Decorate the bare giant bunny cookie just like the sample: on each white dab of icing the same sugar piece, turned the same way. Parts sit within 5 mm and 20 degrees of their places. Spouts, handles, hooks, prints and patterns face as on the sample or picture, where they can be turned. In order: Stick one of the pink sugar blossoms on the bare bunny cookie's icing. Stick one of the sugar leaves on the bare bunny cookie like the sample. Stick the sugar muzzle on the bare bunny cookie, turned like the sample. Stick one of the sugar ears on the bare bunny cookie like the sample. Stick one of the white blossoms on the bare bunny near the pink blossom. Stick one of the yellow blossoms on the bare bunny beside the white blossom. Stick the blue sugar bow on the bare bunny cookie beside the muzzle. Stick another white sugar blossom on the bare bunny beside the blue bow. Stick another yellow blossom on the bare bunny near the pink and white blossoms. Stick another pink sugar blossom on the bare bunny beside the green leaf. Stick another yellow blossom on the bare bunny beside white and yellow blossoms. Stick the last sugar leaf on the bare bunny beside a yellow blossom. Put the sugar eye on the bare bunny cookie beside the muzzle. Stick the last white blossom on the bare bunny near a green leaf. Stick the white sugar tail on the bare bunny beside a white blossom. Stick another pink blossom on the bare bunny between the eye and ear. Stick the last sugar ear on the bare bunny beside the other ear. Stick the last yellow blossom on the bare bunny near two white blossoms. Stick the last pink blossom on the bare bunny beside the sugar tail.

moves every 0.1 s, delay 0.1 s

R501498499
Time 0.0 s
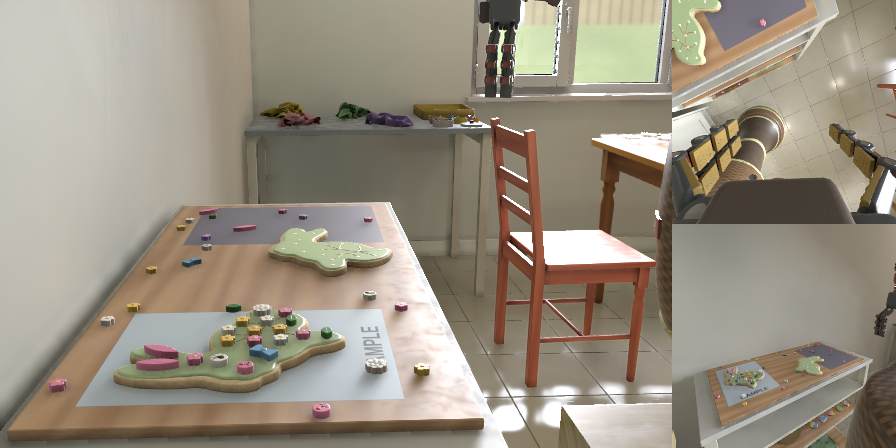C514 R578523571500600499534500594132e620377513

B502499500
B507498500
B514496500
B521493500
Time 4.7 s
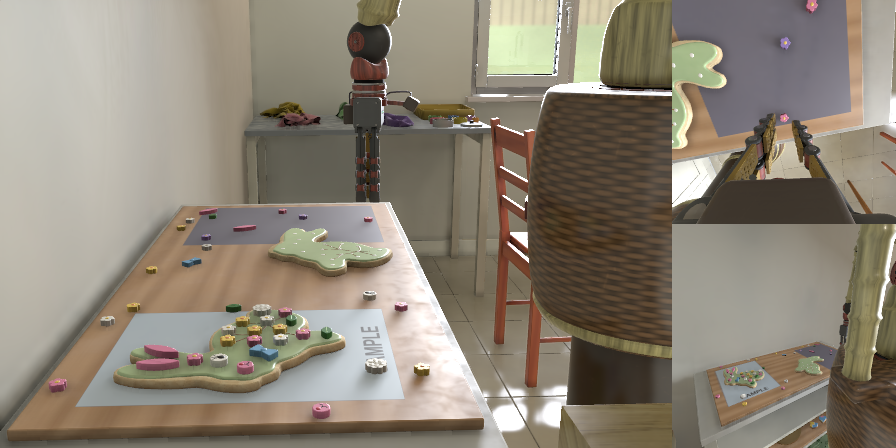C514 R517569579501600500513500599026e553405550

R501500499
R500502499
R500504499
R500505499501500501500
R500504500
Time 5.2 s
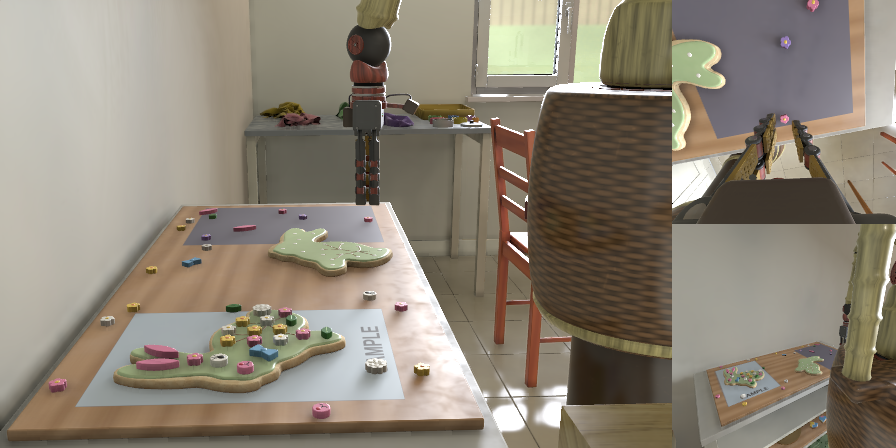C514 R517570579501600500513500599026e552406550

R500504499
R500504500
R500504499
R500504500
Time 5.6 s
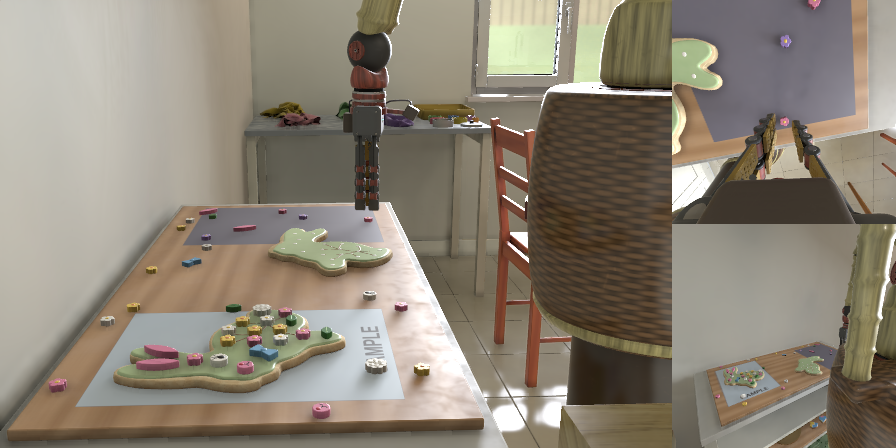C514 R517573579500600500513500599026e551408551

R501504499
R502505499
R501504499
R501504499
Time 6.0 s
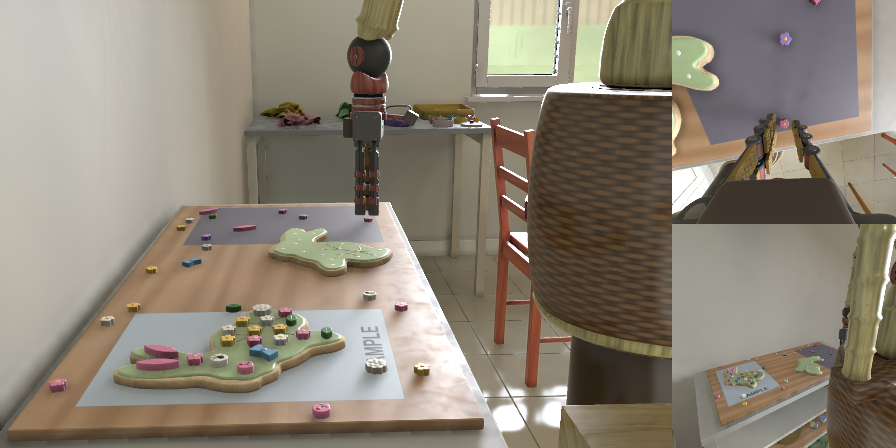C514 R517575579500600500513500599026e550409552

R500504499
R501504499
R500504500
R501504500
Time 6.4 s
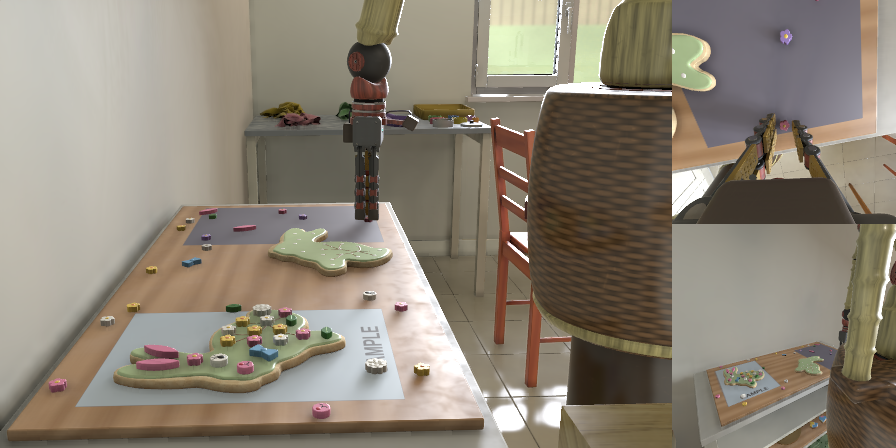C514 R517577579500600500513500599026e549411552

R501504499
R501504499
R500504499
R501498499
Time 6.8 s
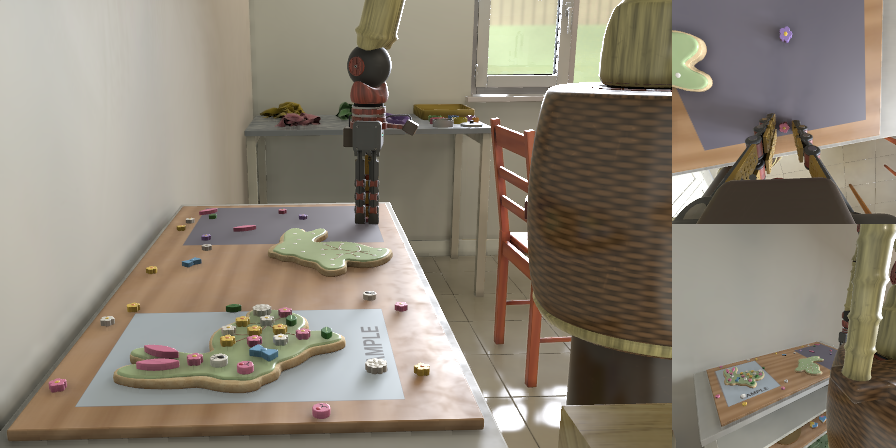C514 R517579579500600500513500599026e549413553

hold
hold
R501499499
hold
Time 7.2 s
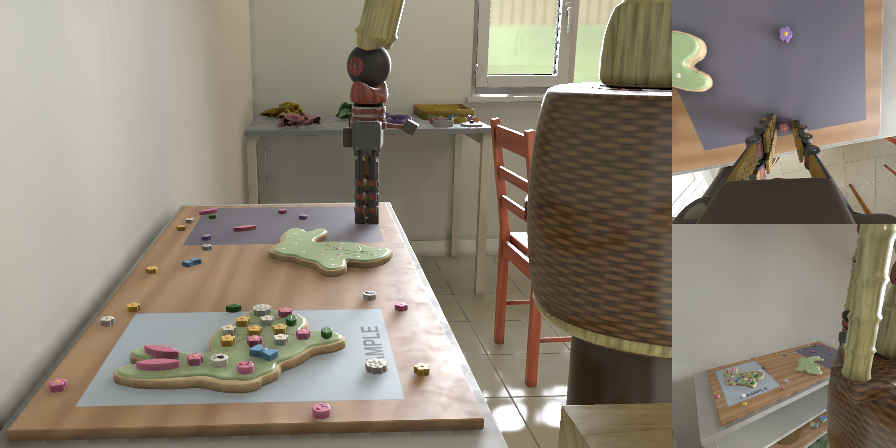C514 R517579579500600500513500599026e549413553

hold
R500498499500499500500
R500497500500499500486
hold
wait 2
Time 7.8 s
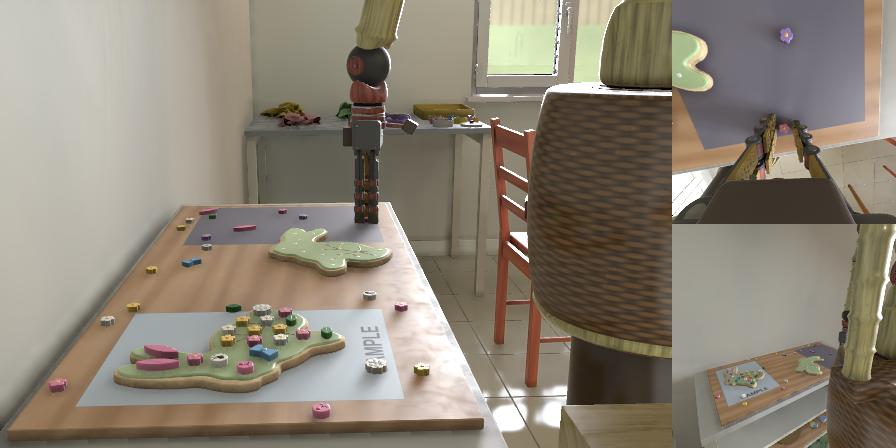C514 R516579579500600500512500599026e549413553

hold
hold
hold
hold
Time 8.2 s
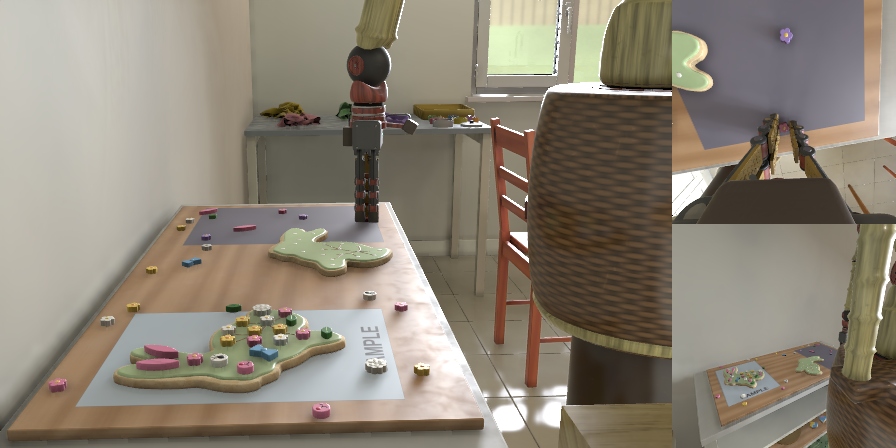C514 R517579579500600500512500599016e549413553

hold
R501499499500500500494
hold
hold
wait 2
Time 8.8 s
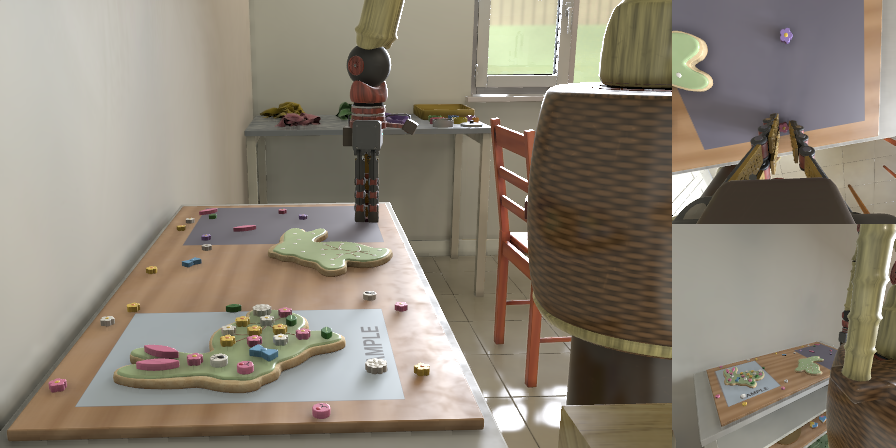C514 R517579579500600500512500599016e549413553

hold
R501490499
R501481498
R499478495500501500500
R497484488
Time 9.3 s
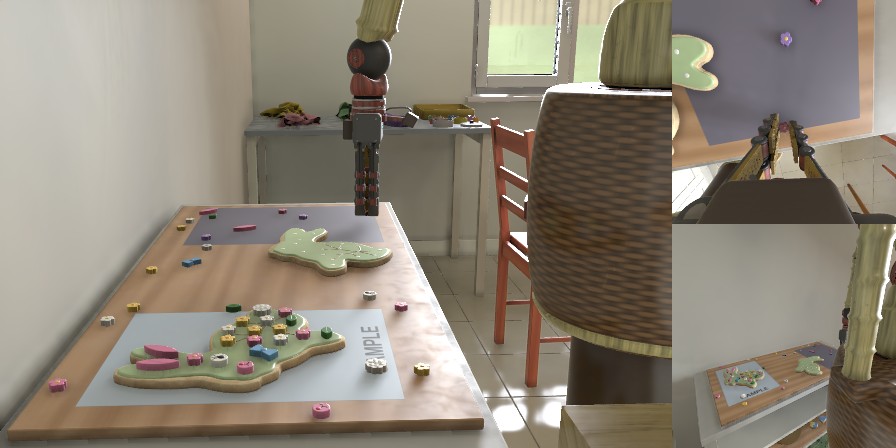C514 R517574579500600500512500599015e550410552

R493489478500502500500
R489491469500502500500
R486493460500503500500
R485494454499504500500
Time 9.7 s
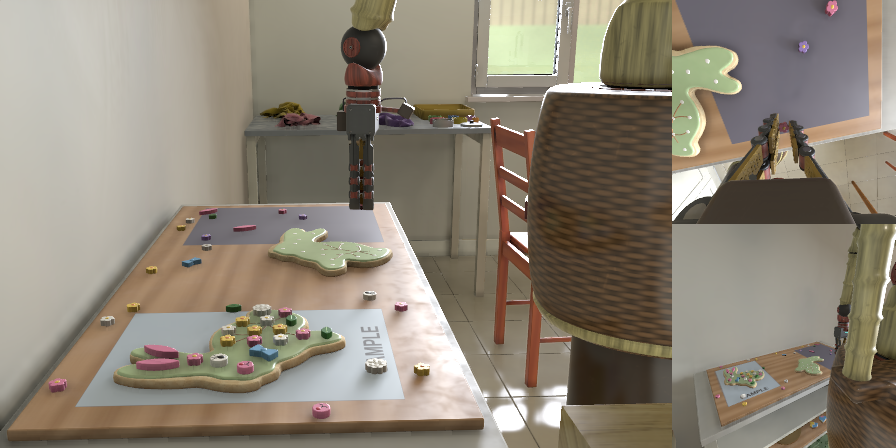C514 R513570570500600501515499599015e549406546

R484496452499504500500
R484496452499504500500
R484498452499504500500
R484498453499504501500
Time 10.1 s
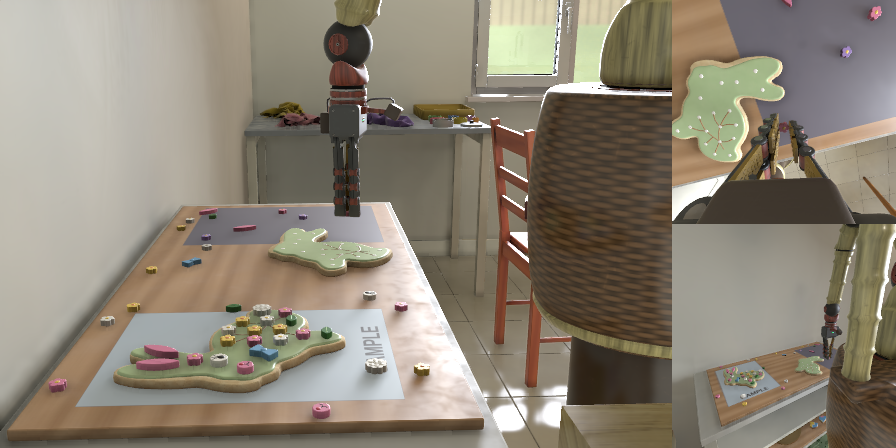C514 R506569550501600501521499598015e544404534

R484499453499504501500
R485499454499504501500
R486500458499503500500
R488500464499503500500
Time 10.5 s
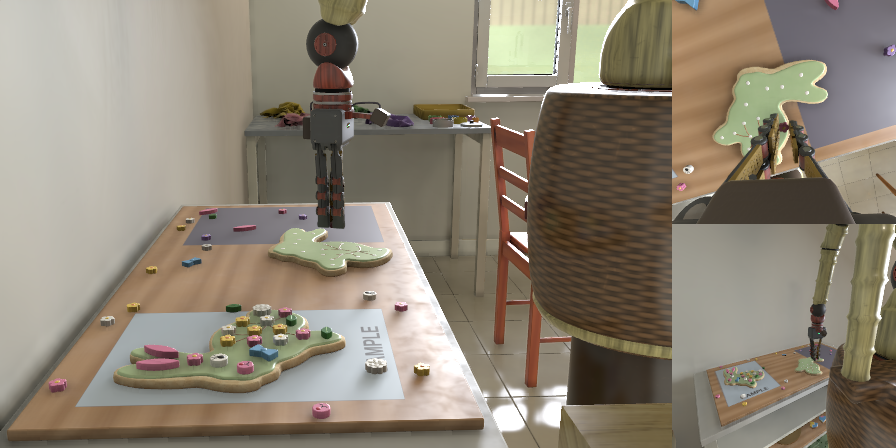C514 R500569533500600501525499597015e540403521

R491501474
R495502484499502501500
R499501494
R501500499
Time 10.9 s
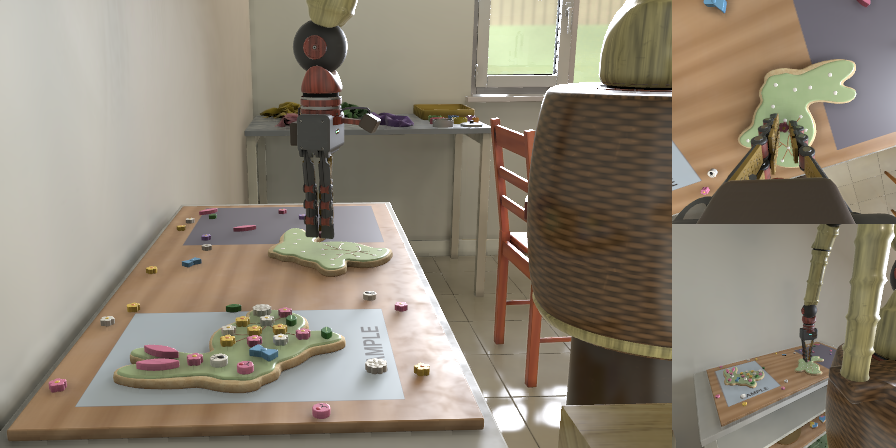C514 R496570522501600500529499596015e537404514

hold
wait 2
R501498500
hold
R501498501
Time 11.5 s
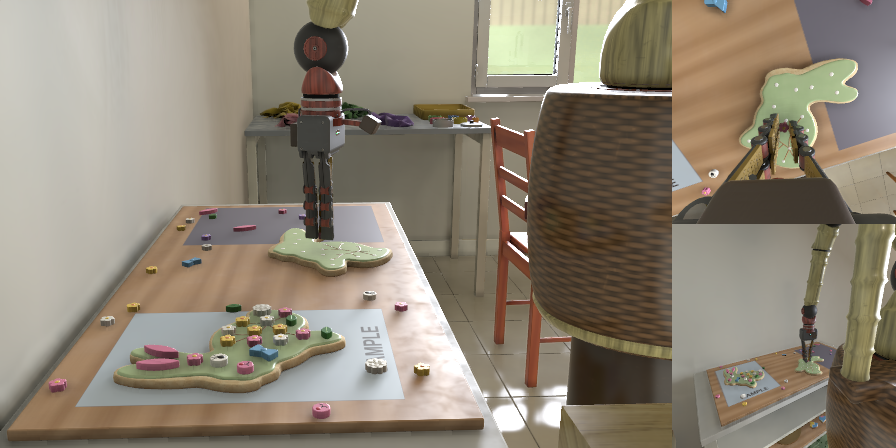C514 R496571521500600500529500596015e537405514

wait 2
R502498501
hold
R501499501
R501503502500499500500
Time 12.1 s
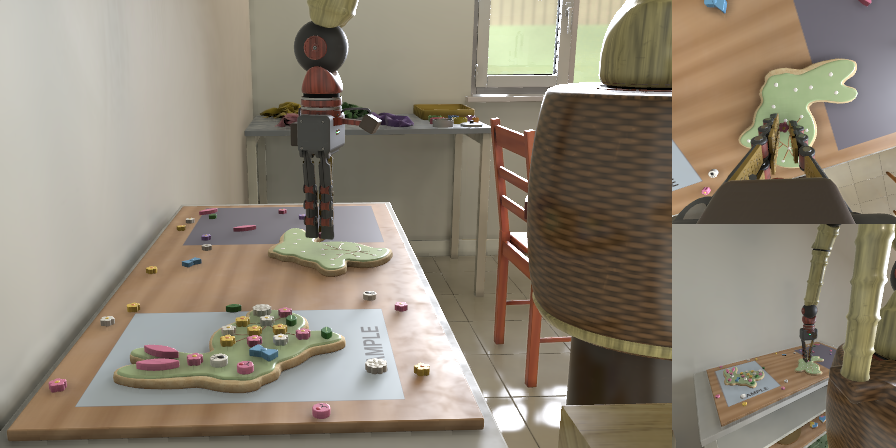C514 R496570522500600500529500596015e537404514

R501508503500498500500
R501510502
R501509501
R501506501
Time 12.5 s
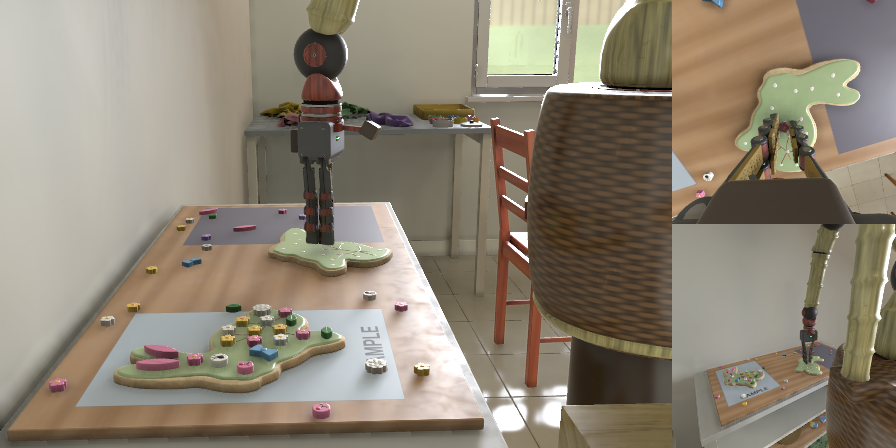C514 R496574522500600500527500596015e535407514

R501504501
R501501501
hold
hold
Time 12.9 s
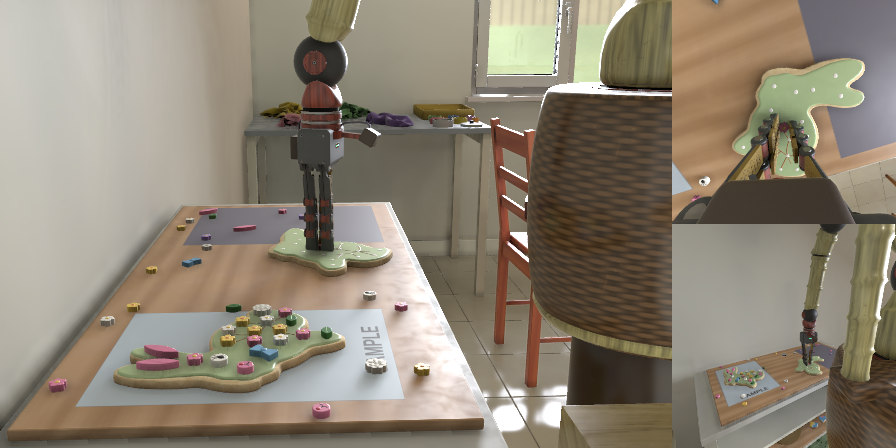C514 R496576522500600500527500596015e534409515

R501499500500500500510
R501499500500500500506
hold
hold
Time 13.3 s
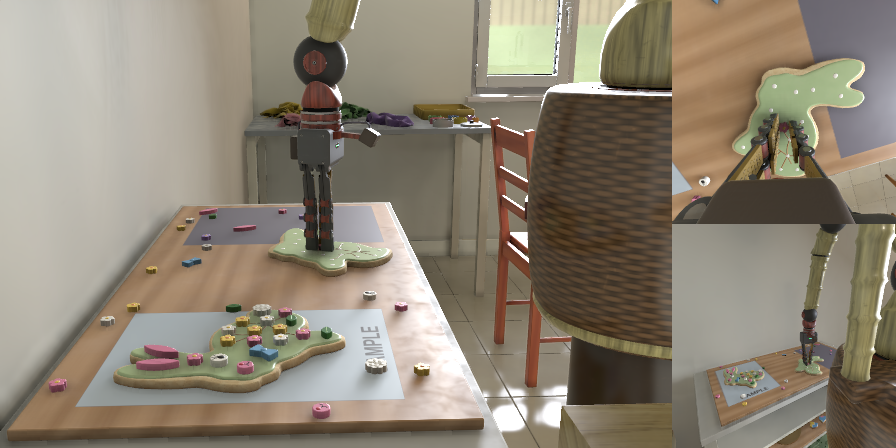C514 R496576522500600500527500596015e534409515

R502498500
hold
hold
R501498501
hold
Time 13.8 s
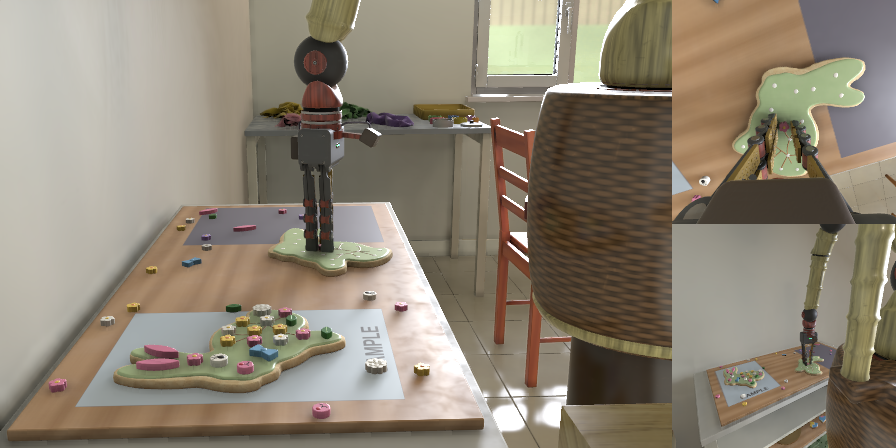C514 R496576522500600500527500596022e534409515

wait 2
R501492500
R501487500500500500496
R499485496500499500500
R497489489500497500500
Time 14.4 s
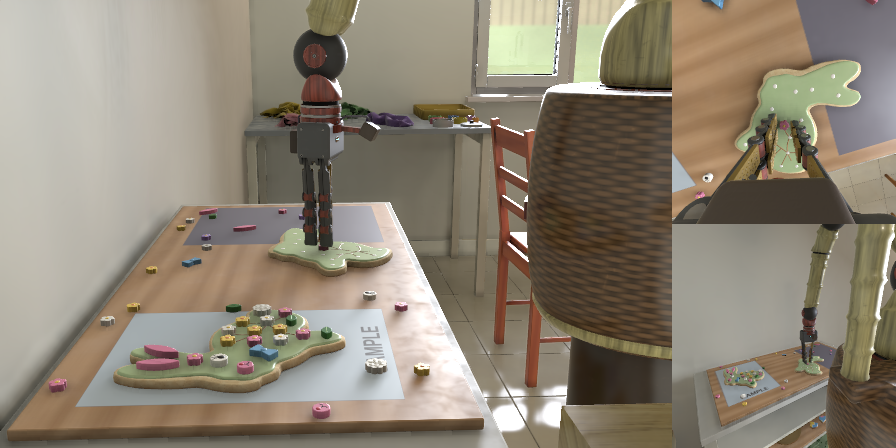C514 R496573522500600500527500596022e535407514

R491491478500494500500
R486493469500492500500
R481495459499490500500
R479496454499489500500
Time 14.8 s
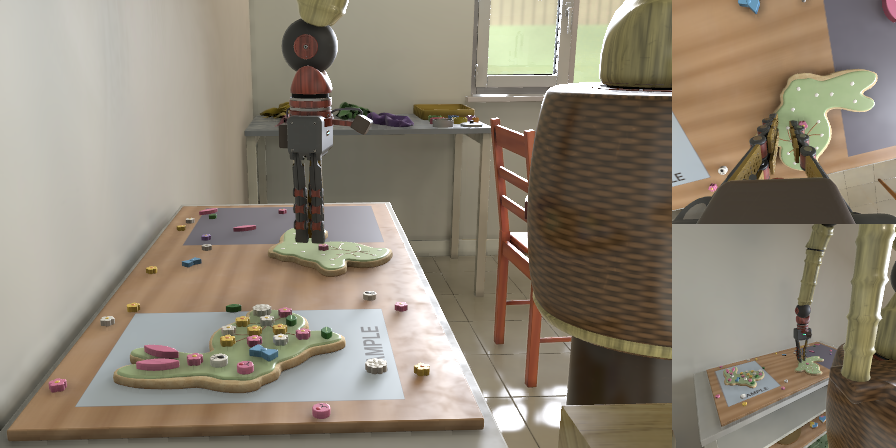C514 R492570514500600501520499598018e535405508

R478497452499488500500
R479497452500488501500
R479498452499488501500
R479498452499488500500
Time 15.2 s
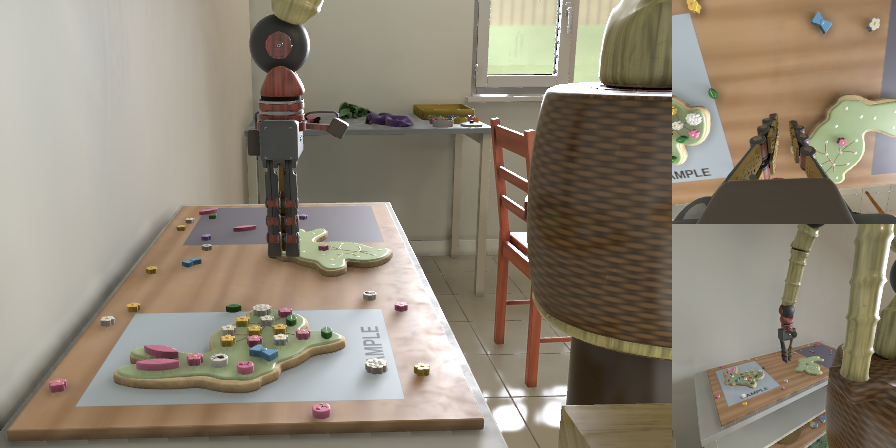C514 R482569492500600501502499600018e532407496

R478499452499488500500
R479500453499488500500
R481501457499489501500
R483502463499490501500
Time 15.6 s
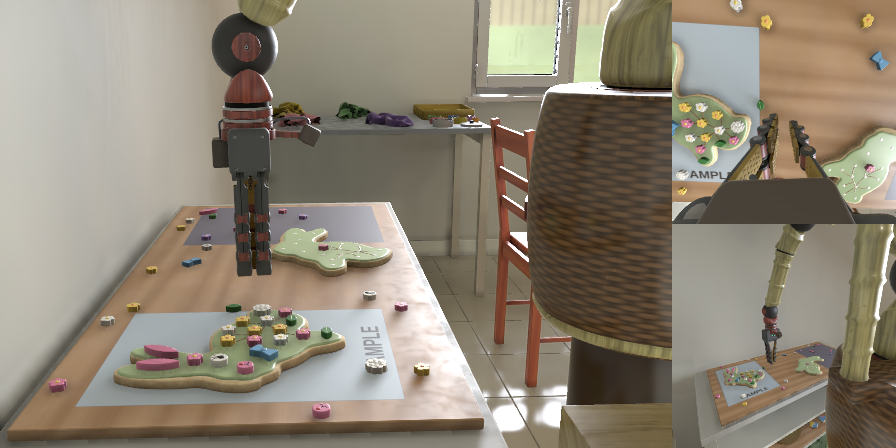C514 R472570473501600501485500599018e529411484

R489505474499493501500
R493505484499496501500
R498503493
hold
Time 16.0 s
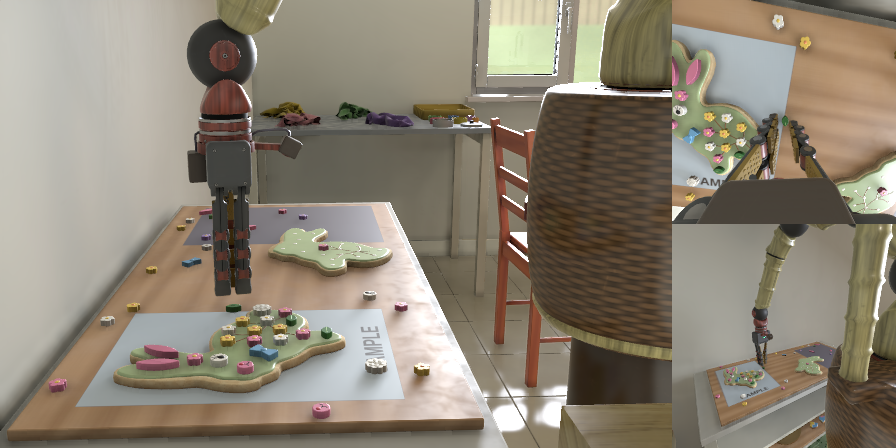C514 R468572462500600500476500597018e527416477

hold
R502499501500500500500
hold
hold
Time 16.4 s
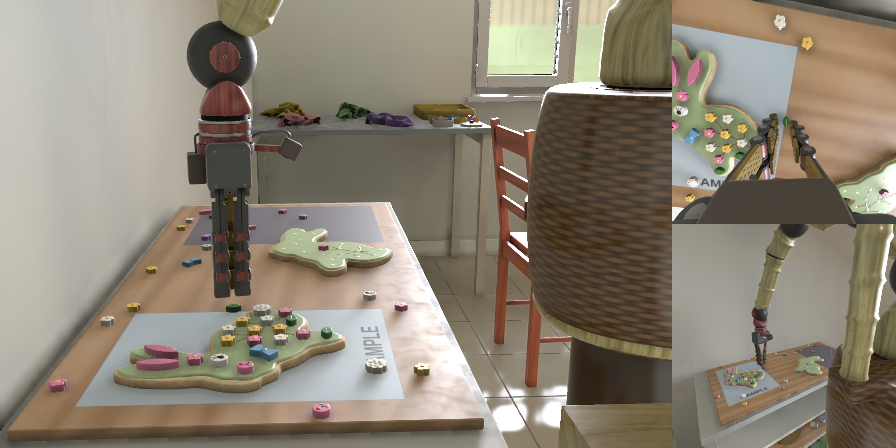C514 R468573462500600500476500597018e526416477

hold
hold
R502502502500505500500
R502507503500509500500
R502511503500508500500
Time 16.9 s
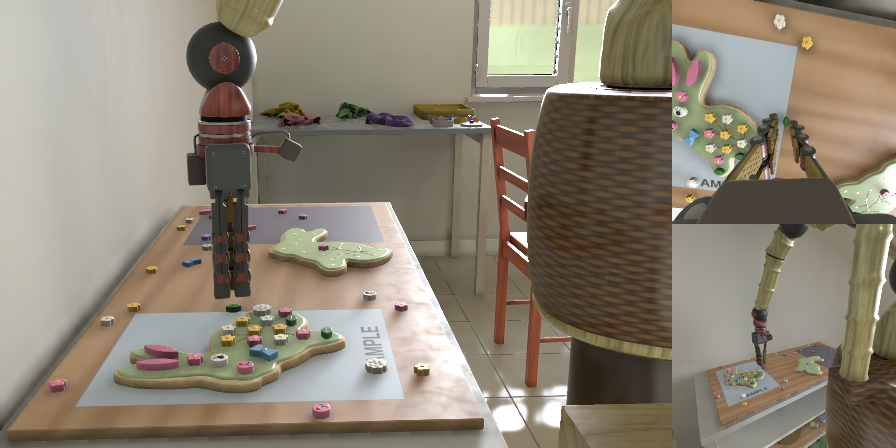C514 R468573462500600500476500597018e526417477

R501510502
R502508501
R502505501
hold
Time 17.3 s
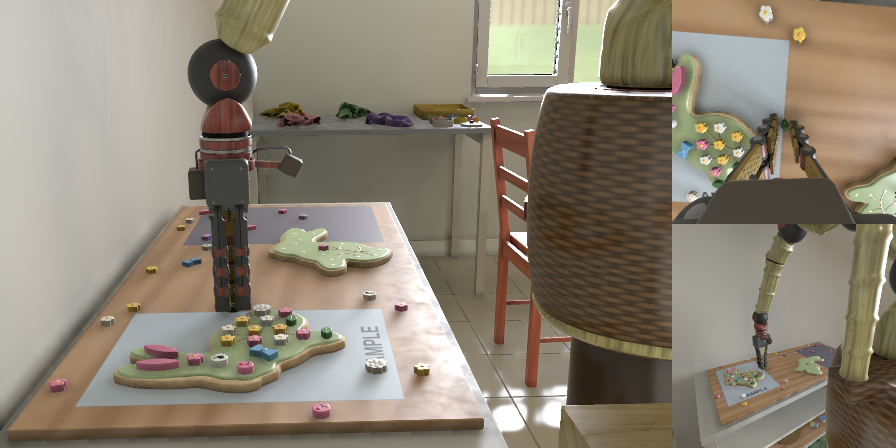C514 R468578463501600500485500599018e525420476

hold
R501498500499501500492
R501498500
R501498500500500500500
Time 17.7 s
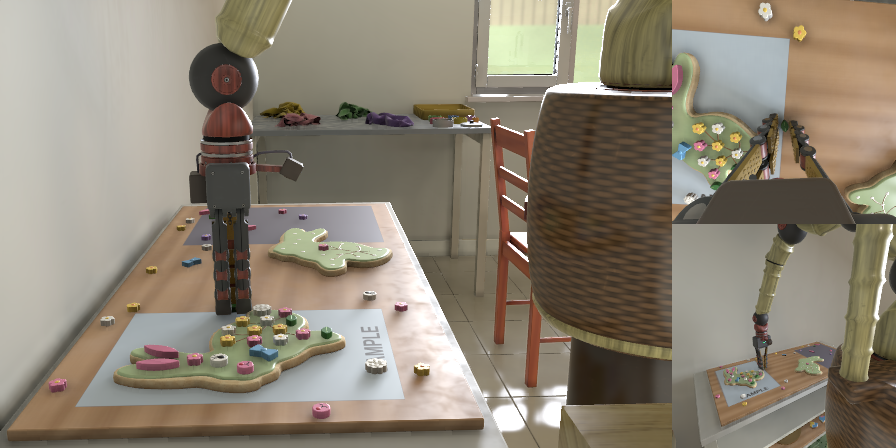C514 R468579463500600500486500599018e524421477

hold
hold
hold
R501498501500500501497
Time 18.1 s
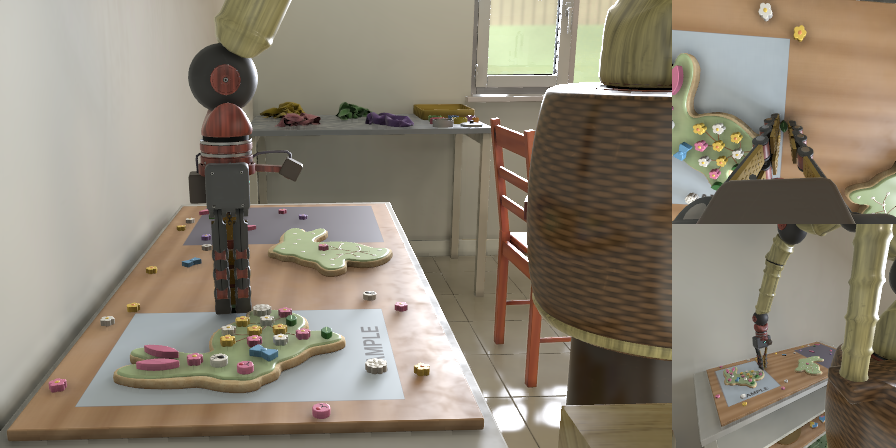C514 R468579463501600500486500599013e524421476

hold
hold
hold
R502489501
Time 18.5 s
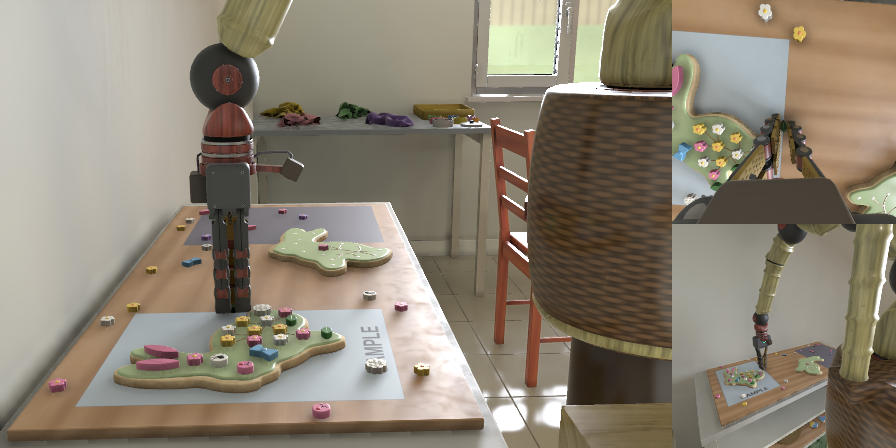C514 R468579463500600500486500599010e524421476

R502481501
R504478504500501500500
R509484509
R515488518500502500500
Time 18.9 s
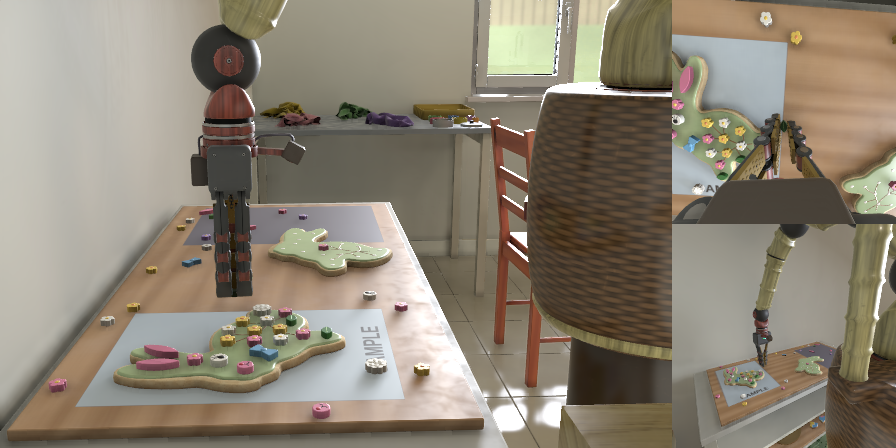C514 R469573464500600500486500599010e527417477

R521491526500503500500
R527493532500505499500
R531495536500505499500
R532496538500505500500
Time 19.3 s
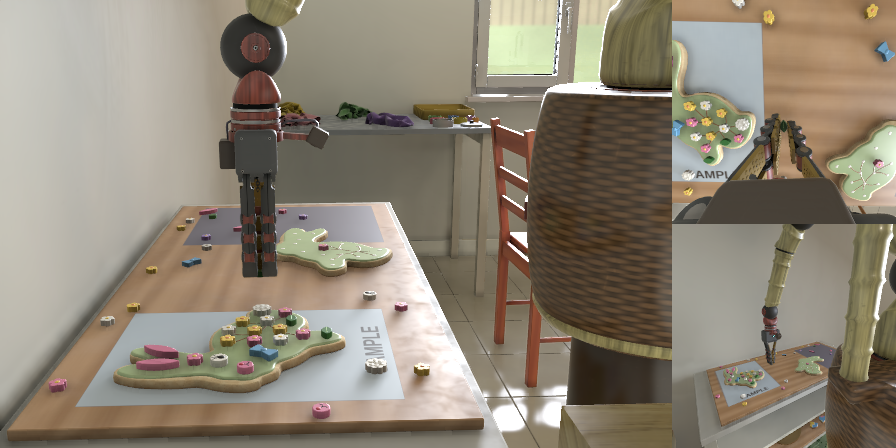C514 R476570473500600500490500600010e530410483

R533497538500505500500
R532497538500505500500
R532498537501505500500
R529499534501504500500
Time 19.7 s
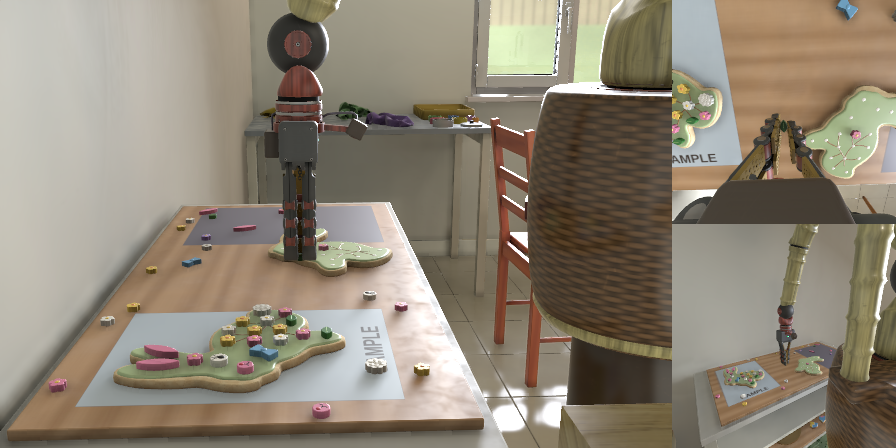C514 R490569490500600499498501600010e535405492

R526500529501504499500
R518501521
R512502513
R506501506500501500500
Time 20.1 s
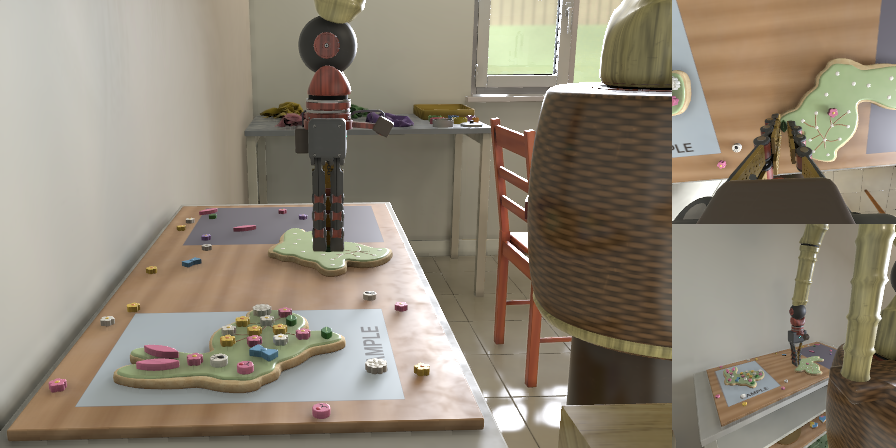C514 R499570501500600500503500600010e538403500

hold
hold
hold
hold
R501503502500501500500
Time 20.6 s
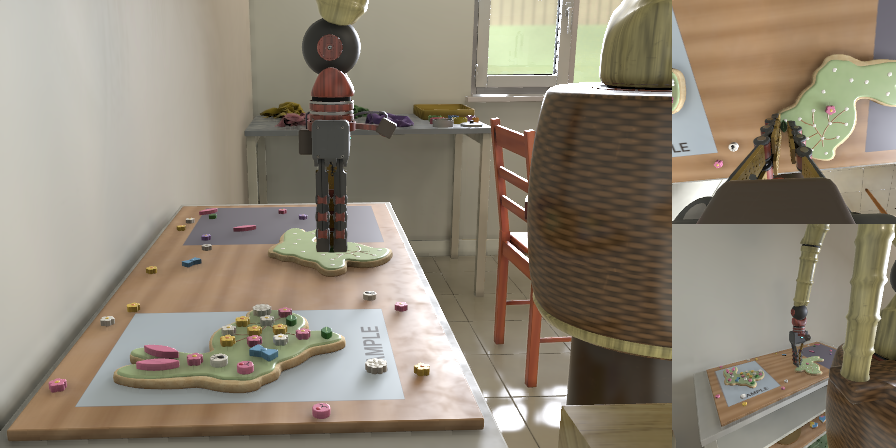C514 R500570501500600500504500600010e538403501

R502507503500503500500
R502510503500503500500
R501509502
R501507501
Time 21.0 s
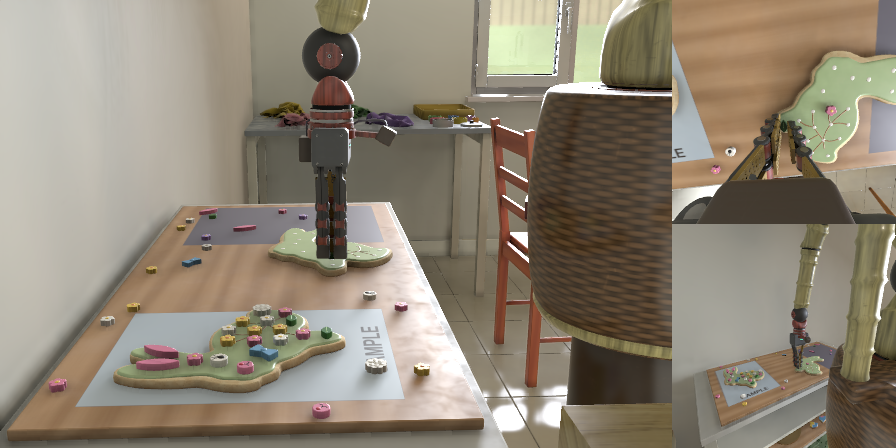C514 R500573502500600500507500600010e536405501

R502504501500500500505
R502502500
hold
hold
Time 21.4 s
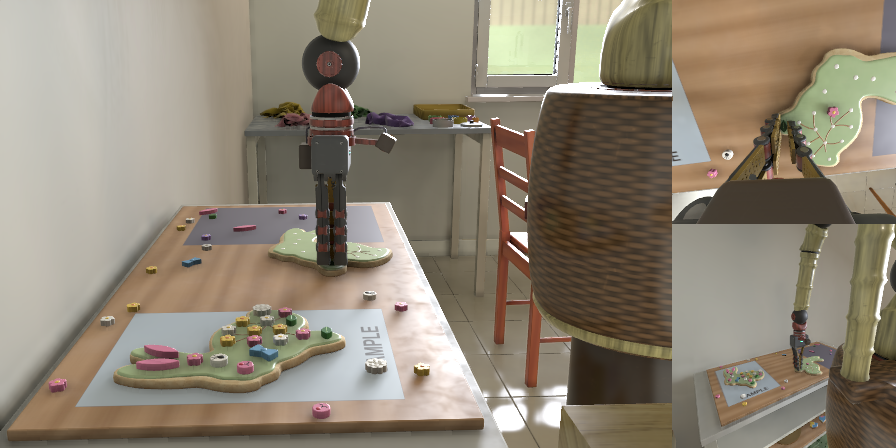C514 R500576502501600500507500600010e535407501

hold
R501498501
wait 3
R501492500
R501486499500500501512
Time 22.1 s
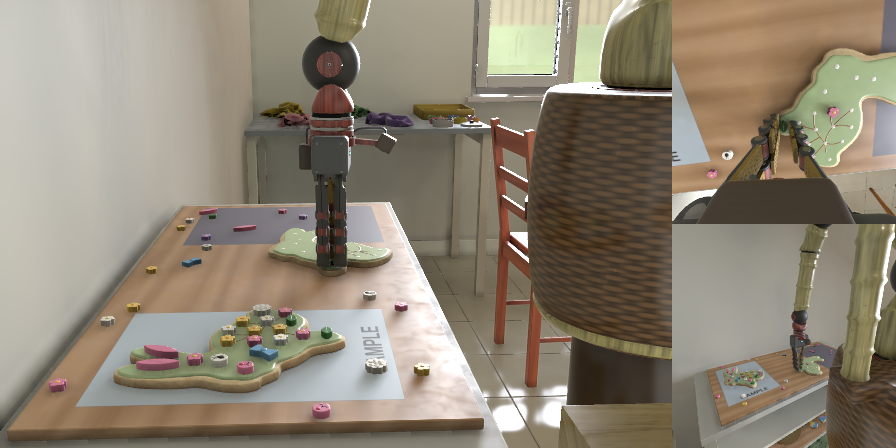C514 R500576502501600500507500600015e535407501

R501485495
R502488488
R500491475500501500500
R499493463
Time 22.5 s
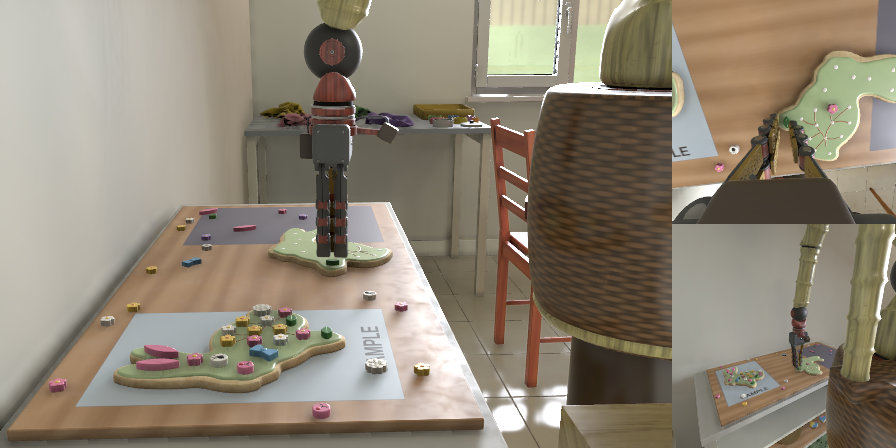C514 R500571500500600500507500600017e537404499

R500495452500502500500
R500495446
R500496443499502500500
R500497443
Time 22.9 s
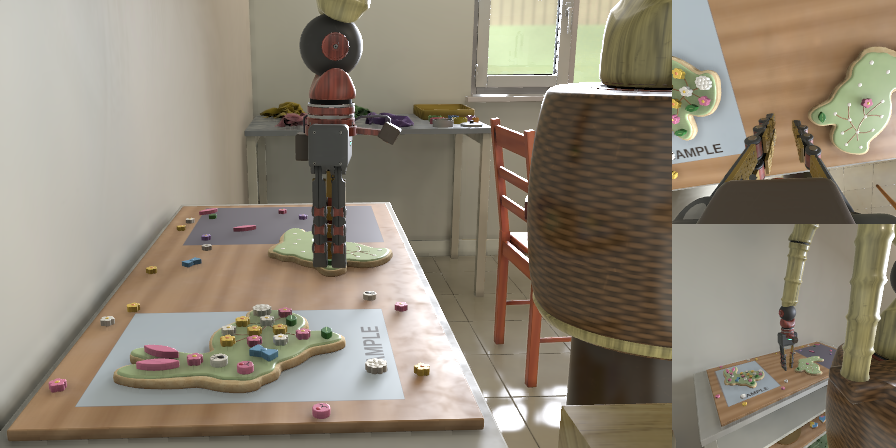C514 R500570482500600501509499600027e539403487

R500498443499502500500
R500498444
R500497443499502500500
R500497443
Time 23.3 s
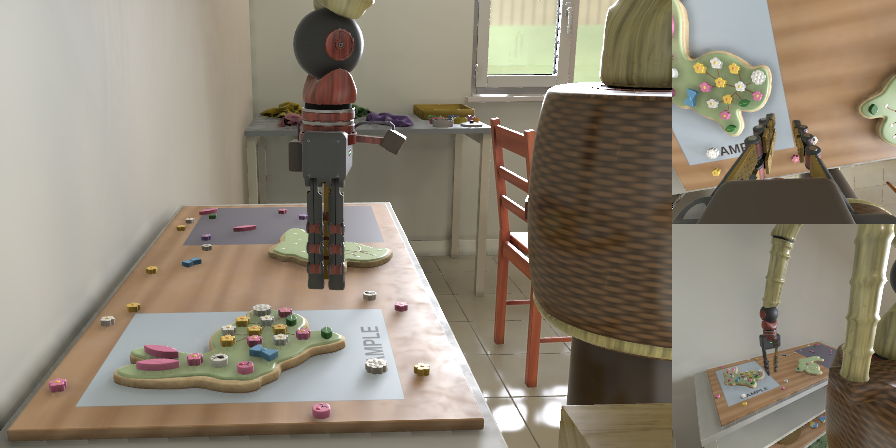C514 R499569458500600501512499599027e540404472

R500498443498502500500
R500499444
R500499444499502500500
R500499443499502500500
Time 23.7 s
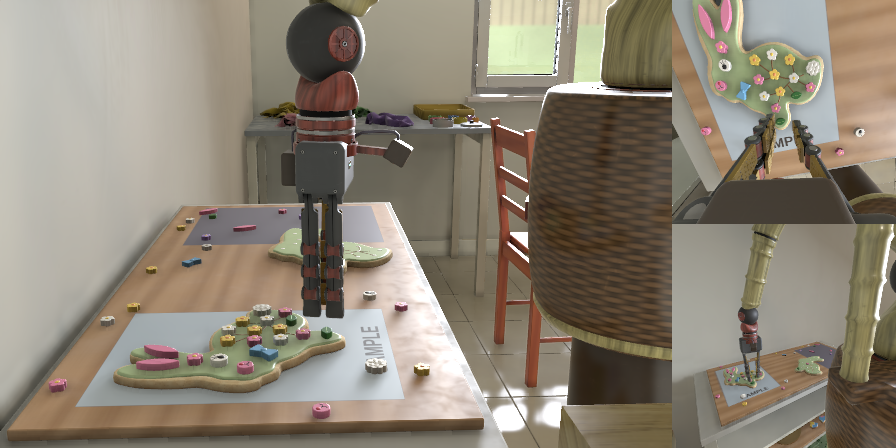C514 R499569438500600501514499599027e543407458

R501500443
R500500444499502500500
R500501450
R500503457499501500500
